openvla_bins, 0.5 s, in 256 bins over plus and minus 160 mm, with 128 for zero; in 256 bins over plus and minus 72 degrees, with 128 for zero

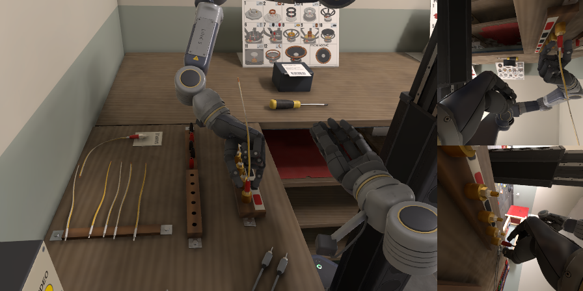R 58 72 664, 3 95 -31, 100 -1 8, 8, tips 15 31 124, 15 64 126, 7 43 69, -10 40 61, -22 40 55. L 177 -25 582, -44 -82 37, -37 -21 -91, 0, tips 15 -41 123, 22 -51 126, 4 -50 125, -12 -51 122, -27 -53 109. Base. Camera 493, 3 -83 -56

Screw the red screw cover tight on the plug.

126 129 127 132 45 73 21 128 128 128 128 128 128 128 128 129 128 128 130 129 127 132 128 128 127 128 128 128 0 128 128 128 128 128 128 128 128 128 128 128 128 128 128 128 128 128 128
